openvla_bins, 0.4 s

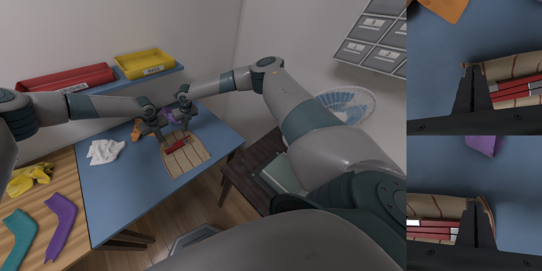R -111 -38 830, -12 59 80, 87 -33 37, 2. L -239 24 773, 0 54 84, 85 -45 29, 2. Base. Head -23 49. Camera 653, 0 -65 -76

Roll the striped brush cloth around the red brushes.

136 132 114 166 110 141 0 137 132 113 165 109 143 0 128 128 128 128 128
